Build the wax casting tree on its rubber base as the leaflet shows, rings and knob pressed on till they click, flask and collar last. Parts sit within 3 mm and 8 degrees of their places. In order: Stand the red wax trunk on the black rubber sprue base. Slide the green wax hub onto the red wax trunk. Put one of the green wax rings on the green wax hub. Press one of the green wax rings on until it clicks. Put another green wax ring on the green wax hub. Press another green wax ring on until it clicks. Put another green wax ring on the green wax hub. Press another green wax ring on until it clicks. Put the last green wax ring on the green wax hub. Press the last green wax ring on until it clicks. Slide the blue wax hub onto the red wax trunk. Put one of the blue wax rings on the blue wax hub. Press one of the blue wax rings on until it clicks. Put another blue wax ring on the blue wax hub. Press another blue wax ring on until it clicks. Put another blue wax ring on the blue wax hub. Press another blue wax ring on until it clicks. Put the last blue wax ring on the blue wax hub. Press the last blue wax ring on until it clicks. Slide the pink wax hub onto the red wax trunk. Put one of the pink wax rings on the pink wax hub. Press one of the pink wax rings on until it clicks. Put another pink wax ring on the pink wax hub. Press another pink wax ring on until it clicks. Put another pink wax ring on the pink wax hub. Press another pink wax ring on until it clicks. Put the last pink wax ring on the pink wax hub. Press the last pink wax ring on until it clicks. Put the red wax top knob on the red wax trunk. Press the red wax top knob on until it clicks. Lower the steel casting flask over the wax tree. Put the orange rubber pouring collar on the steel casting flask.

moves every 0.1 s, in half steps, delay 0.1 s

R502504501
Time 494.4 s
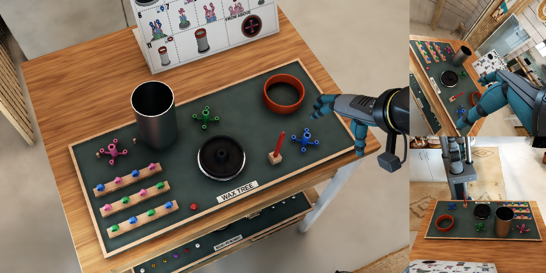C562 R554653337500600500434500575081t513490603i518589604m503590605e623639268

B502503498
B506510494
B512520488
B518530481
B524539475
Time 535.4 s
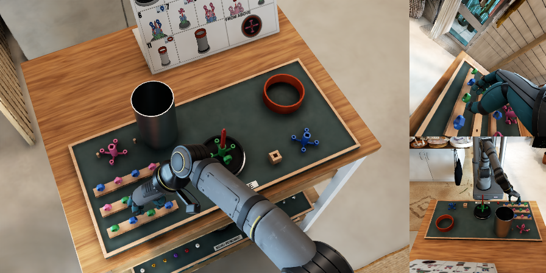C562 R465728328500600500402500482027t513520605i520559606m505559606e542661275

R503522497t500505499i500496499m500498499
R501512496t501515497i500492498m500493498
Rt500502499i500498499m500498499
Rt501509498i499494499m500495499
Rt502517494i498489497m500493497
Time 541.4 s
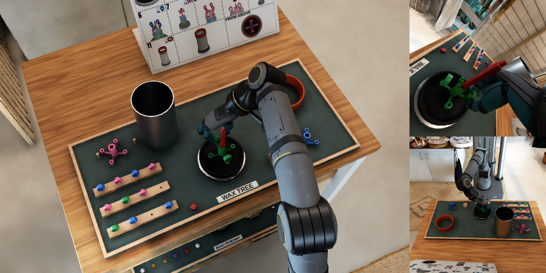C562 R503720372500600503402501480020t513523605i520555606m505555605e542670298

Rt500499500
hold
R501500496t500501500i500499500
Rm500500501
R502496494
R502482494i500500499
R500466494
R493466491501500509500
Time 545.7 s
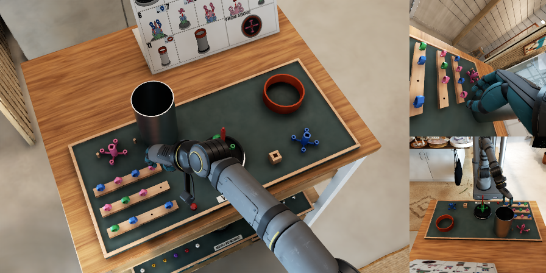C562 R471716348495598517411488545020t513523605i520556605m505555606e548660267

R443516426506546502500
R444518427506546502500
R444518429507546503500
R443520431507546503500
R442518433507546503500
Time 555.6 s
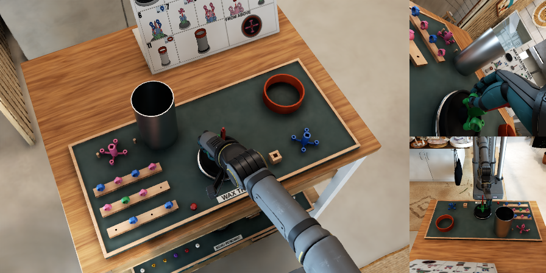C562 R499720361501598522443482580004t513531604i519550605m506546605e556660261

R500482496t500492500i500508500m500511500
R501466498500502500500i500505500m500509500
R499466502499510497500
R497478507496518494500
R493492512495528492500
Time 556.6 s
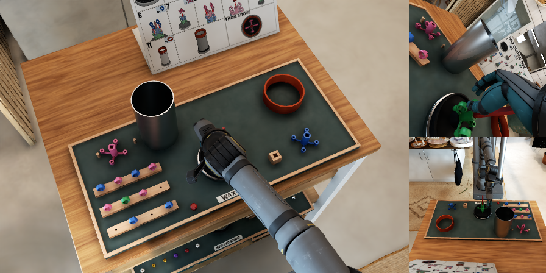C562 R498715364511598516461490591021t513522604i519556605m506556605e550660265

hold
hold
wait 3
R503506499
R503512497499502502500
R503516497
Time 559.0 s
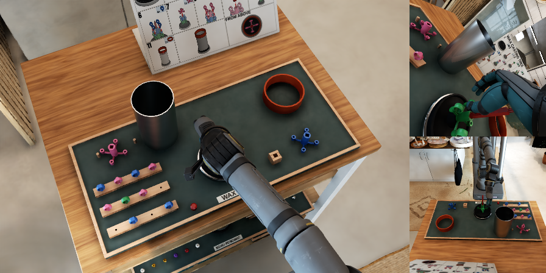C562 R498713365512598516462490592022t513522605i519556605m506556605e550660265

hold
R496492494
R485486488499500502500
R461490472500500506500t500505499i500498500m499497499
R436504456500500511500t500501500i501499500m500499500
R413518441501498515500t500505499i500498500m500498500
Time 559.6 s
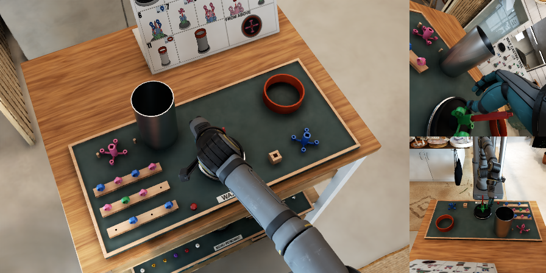C562 R494711362510598516463489592019t513524604i520556605m505555605e550660265

R401528434500498517500t500499500i501500500m500500501
R396534430501498520500
R394536429501500520500m500501500
R393536429501500520500
R394536431499500519500i499500500
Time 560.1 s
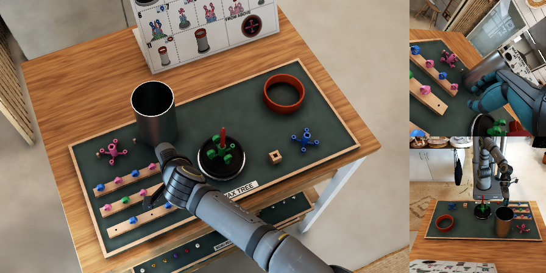C562 R472717349498599516464484592019t513524604i521555605m505555606e548660265

R397538433500500517500
R404538437500500517500
R422534446501498515500
R444530461
R472520478
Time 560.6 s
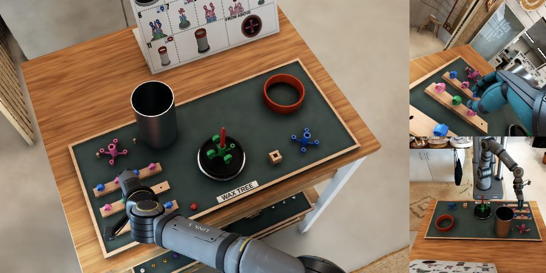C562 R451724336486598516466480592019t513524604i520555605m506556605e540661270

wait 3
R503500497
hold
hold
R503516497499502502500
R503530497
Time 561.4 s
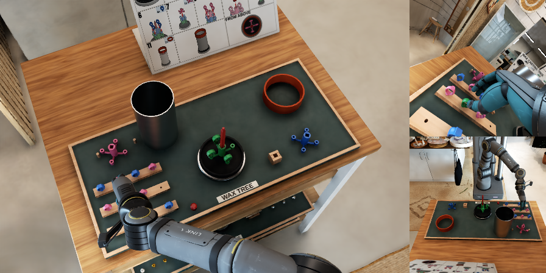C562 R449726334485598516465479592019t513524604i520555605m506556605e538661271

R503538497
R503534497t500502500i500498500m500497500
R503522497t500504500i500495500m500495500
R503514499m500495500
Rt500504500i500495500m500495500
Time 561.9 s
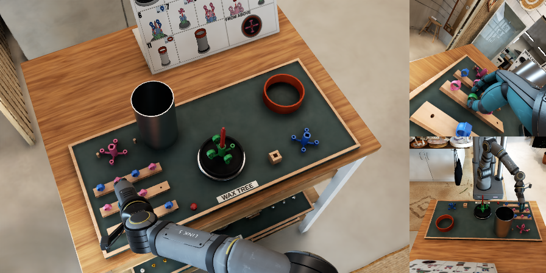C562 R449732334484597516466479592015t513525604i520553605m506553605e536662272

Rt500504500i500496500m500496500
hold
Rt500506498i500497499m500496498
Rt501515495i499492497m499492496
Rt502519492i498490496m499490495
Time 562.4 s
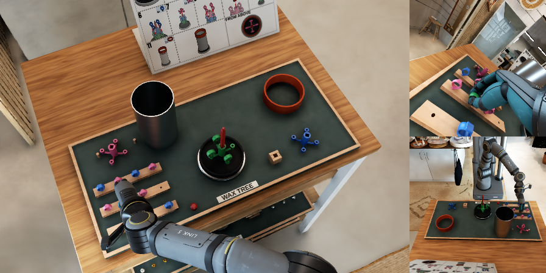C562 R449732335484597516466480592004t513531604i520548605m506547605e536662272

Rt502516493i498492497m499492496
Rt502514494i499495498
Rt502510496i500499499m500494497
R503498497t501506498i501501500m500496498
R503482497t501505499m500496499
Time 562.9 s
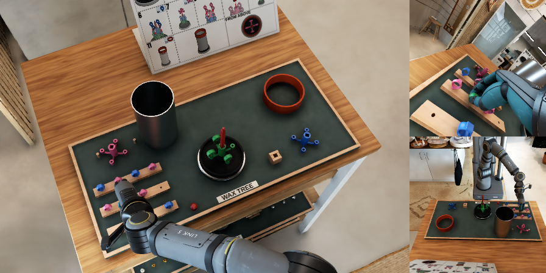C562 R449732335484597516466480592000t513533603i519544604m505546604e536662272

R505462498
R520448499t500504498i500499500
R540446501t500504498m500497498
R576456504t500502499i500500501
R607466507502498501500t500503499
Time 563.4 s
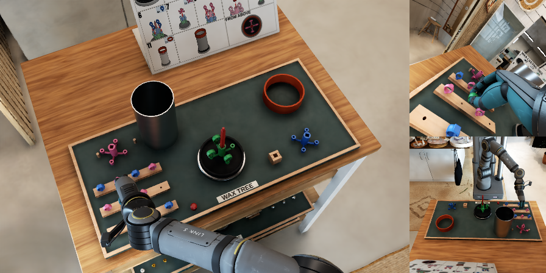C562 R451725335484597516467479592001t513532603i520545604m506546605e540661269

R629474511t500504499i500499500
R638478515500498500500t500505499i499498499e572500457
R640480520t501506498i499497499m499497499e569506465
R640482522498498499500t501506498e568510475
R639482528
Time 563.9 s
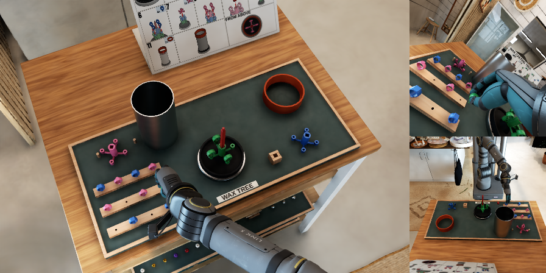C562 R476719338483597517465479591000t512533603i520546605m506545604e558661257

R635482533t501505499
R633484543500498500500t501504499i500498499
R629486550t502503499m500498500
R614488561t502502499i500499499m500499500
R592494572499498497500t501501500
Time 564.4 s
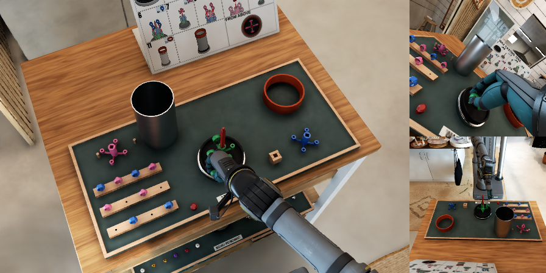C562 R504715346483597516464479591001t512532604i520546605m505545604e574666251

R556504582m500500499
R524514582t501503499m500499499e461476590
R497522568t501504499
R484524547502500501500i499498500
R485518522t501505498i499497499m500498499
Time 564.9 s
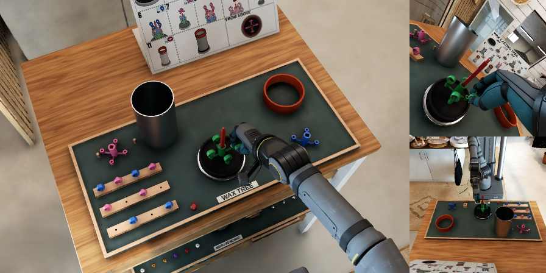C562 R516716363483598515463480591001t513532604i520547605m505545604e574665261

R490510505
Rt501504499m500498500
hold
Rt501506498i499496499m500497499
Ri500497499m500498499
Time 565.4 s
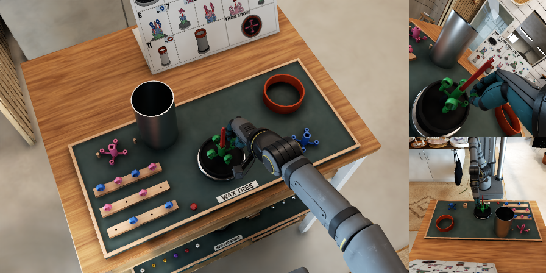C562 R514718367483597516463479590001t513532604i520546605m505545605e571663265

Rt501504499
Rt501502500i500498500m500499500
hold
Rt501501500i500499500m499500500
hold
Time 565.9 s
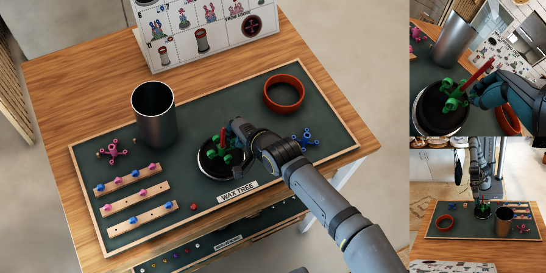C562 R514718367483597516463479590001t513532604i520546606m506545605e571663265

R503502493500498500500t501500500
R501502492498494499500
R500504494496486500500i499500500m501500500
R498506493493482502500t500499500
R500508494493480502500
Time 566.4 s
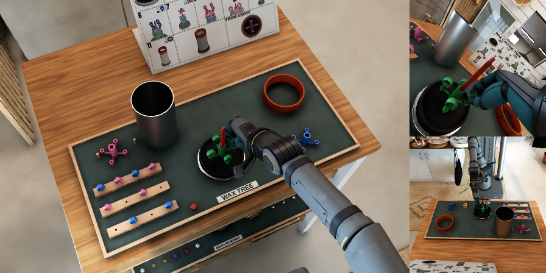C562 R513718367483597514460480589002t513531604i520546606m505545605e572664266

R500512494
R501514492
R502514490497502501500t500501500
R504512489497506501500i501501500m500502500
hold
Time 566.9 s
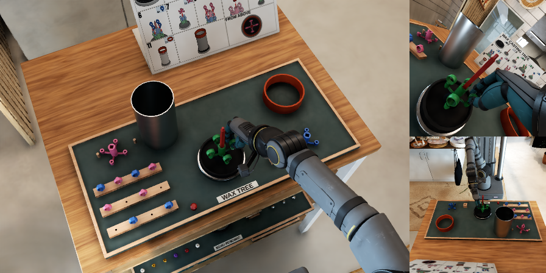C562 R513720367482598510453482586003t513530604i519546606m506545605e575665270

R502504490500504500500i500499500m500499500
R502504490
hold
hold
hold
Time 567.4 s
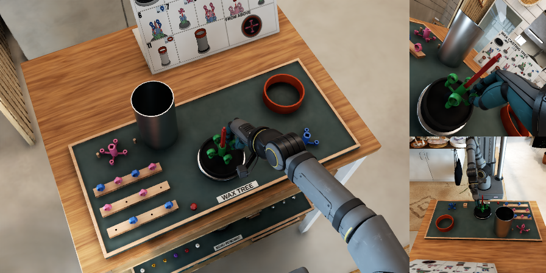C562 R513721367482598510455483588002t513532604i520547606m506546605e574664269

hold
R501502492
R501500492i501500500m500501500
Rt500499500i500501500
R502498490t500498500i500502500m500502500
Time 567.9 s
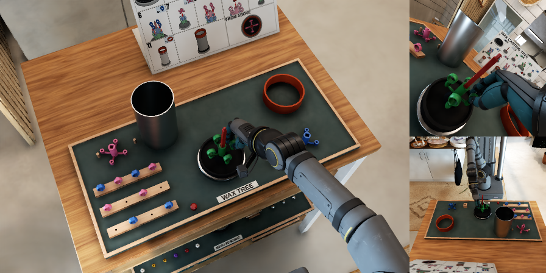C562 R513721367482598510455483588002t513532604i520547606m506546605e573664269

Rt500497500i499503500m500503500
R502496490t500496500i500504500m500503500
R501482492t500491500i500509500m500510500
R502468494498502499500t500493500m500508500
R500468500495508496500
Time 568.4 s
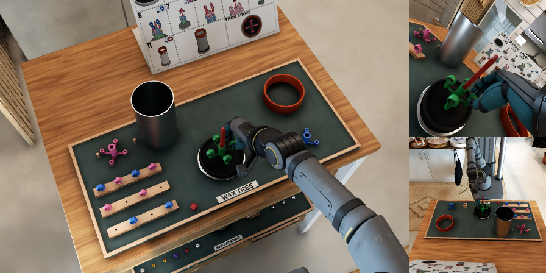C562 R513719367482598510455483588015t513525604i520554606m506553605e574664269

R499478508491516495500
R496492511490518492500
R497498507492516493500
R498500499495510496500i500499500
hold
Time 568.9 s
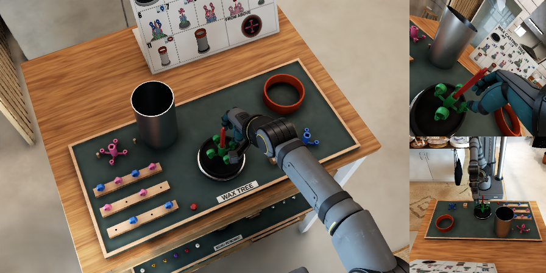C562 R512715371488599506463489592022t513522604i520557606m506556605e566662270

hold
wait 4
R504510484
R505518482
R505524482499500497500
R505524482
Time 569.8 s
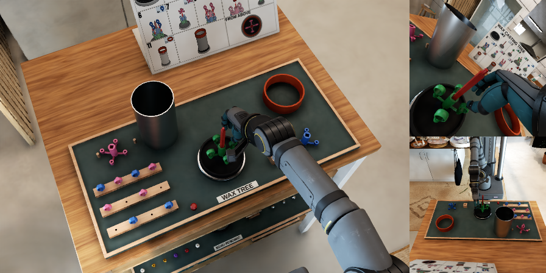C562 R512716371488599506465490593021t513522604i520556606m506556605e564662271

hold
Rt500496502
R501508485t500494503
R501498487t500492503
R501486487t500491502
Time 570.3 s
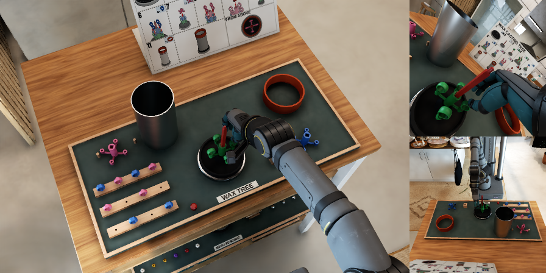C562 R513716371489599506465490593017t513527603i520556606m506556605e564662271

R501478487
R503480486
Rt500501500
Rt500503499
hold
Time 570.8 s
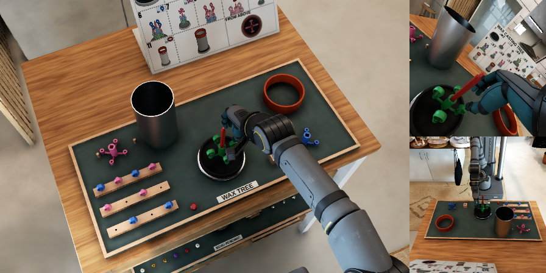C562 R512713371489599506464490593025t513519605i520556606m506556605e564662270

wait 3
R509494488499502504500
R519486490498504506500t500499500i500502499m500502500
R543490493496510511500
R569502494494516517500i500502500
R595518498491522524500
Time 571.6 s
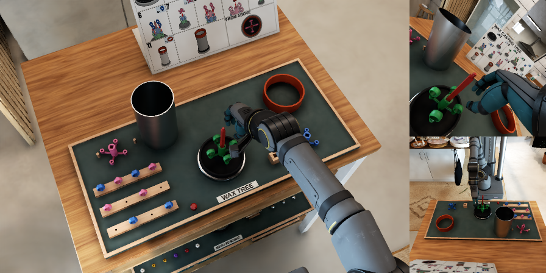C562 R515711372486599506467490594024t513521604i520557605m506558605e566662270

R611526502489526528500
R618530505488528530500e547518512
R620532506488528530500e548520514
R620532506490528531500
R620534506490528531500
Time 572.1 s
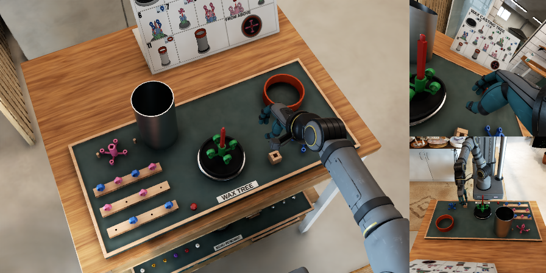C562 R536715374468595503486492599025t513521604i520558606m506558605e577666267

R616534506489528528500
R607534507490526526500
R584532505492520521500
R558528501494514515500
R533518498
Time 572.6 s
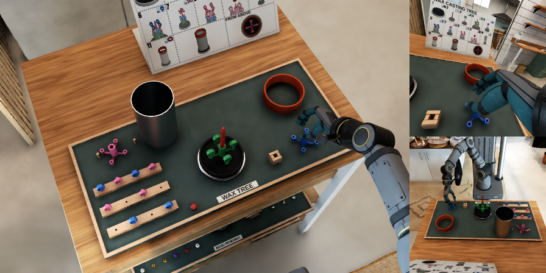C562 R559721377450587504506499600025t513521604i520558606m506558605e587671267

hold
R504504495
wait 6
R500500494
hold
hold
hold
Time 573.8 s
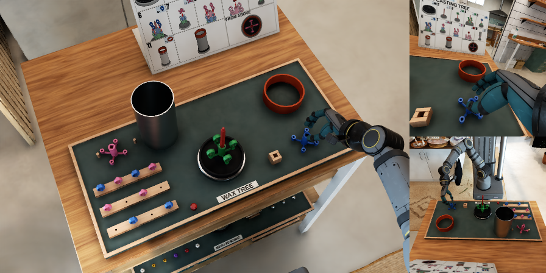C562 R562724377448585505509500600025t513521604i520558606m506558605e589673267

R498518493
R498534493501500503500
R498542493
R500536496t500503500i500496500m499497500
R500524496t500505500i500494500m499495500
Ri500494500m500495500
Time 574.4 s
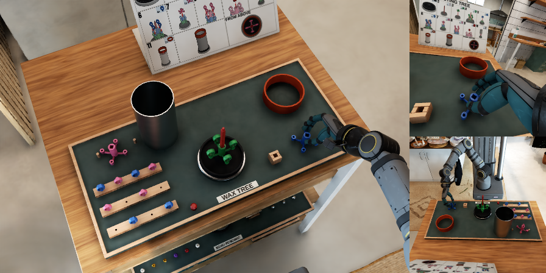C562 R562729377447584505509500600024t513521604i520558606m506558605e591674268

R502504494t500504500i500494500m500495500
R502502494t500504500i500494500m500495500
Rt500499500i500494500m500499500
Rt500502499i500498499m500498499
Rt501507498i499497498m500497498
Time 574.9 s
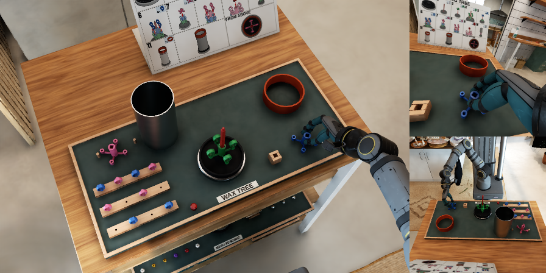C562 R562731377447585505509500600013t513525605i520550606m505552606e591674268

Rt501511497i499497498m500496498
Rt501509498i499498499m500497499
Ri499497499
Rt500507498m500496499
R500498496
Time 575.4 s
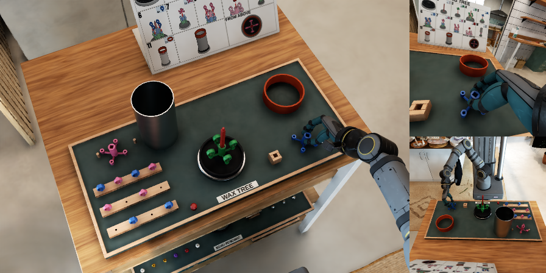C562 R562731377447585505509500600012t513526604i520550605m505552605e591674268

R500480496t500508498i500496499
R498460495
R485440490500492500500
R465430484501484498500m499495498
R438418476501474498500
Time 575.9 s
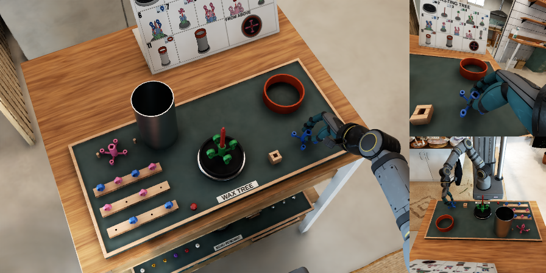C562 R561725377447585505509500600012t513526604i520550605m506552606e590673267

R419408471501466498500t501510497i499495498
R410402467500462500500m500494497
R406400466500460500500t501511497
R404402465500460500500
R400404466500460500500
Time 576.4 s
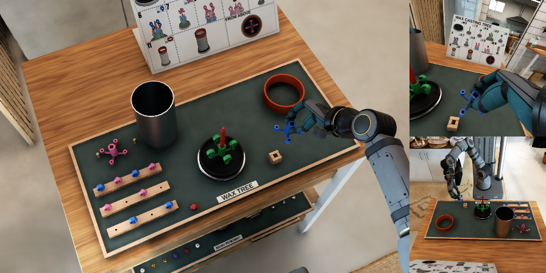C562 R545706371449586493486499599011t513527604i520549605m505551605e586671268

R394412468500460500500
R389422470500460500500
R382444474500462500500
R380466477501464498500
R398492482500472500500
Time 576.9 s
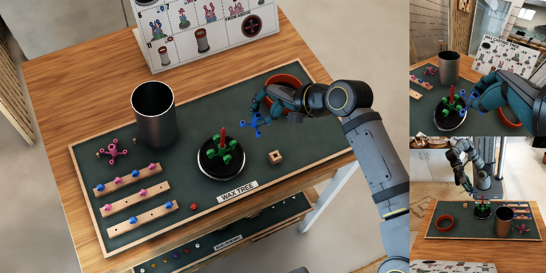C562 R523688366454586479458500591011t513527604i521549605m505551605e580668276

R426508486502480501500
R461512489
hold
hold
hold
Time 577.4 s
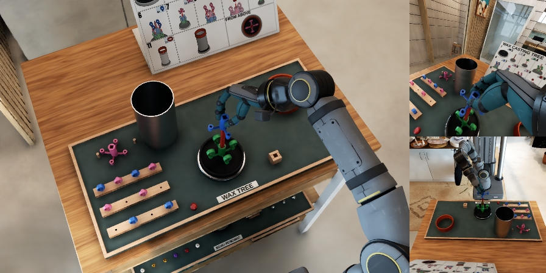C562 R507687364458587473445500584011t513527604i521549605m505551605e576668283

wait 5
R505502493
hold
hold
R503504493502494494500
R503506493504488489500
R501510492508484486500t499511497m500495498
R501514492507486488500
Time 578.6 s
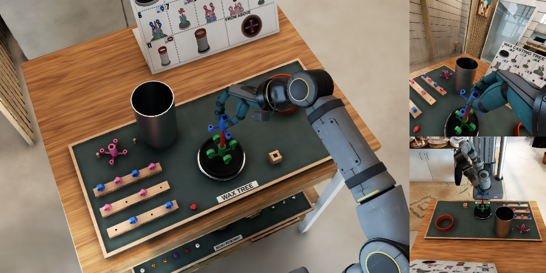C562 R507688364461588473443500582011t513527604i521549605m505551605e575668284

R501520492
R505524493
R505526493
R505524493
R505516493
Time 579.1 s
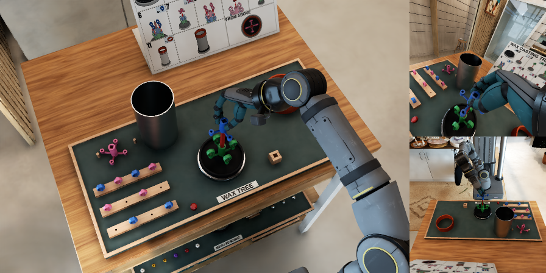C562 R507692364468591473438501578011t512527604i520549605m505552605e575668285

hold
hold
R503502493
Rt501511497m500494498
R503504493
R505520493
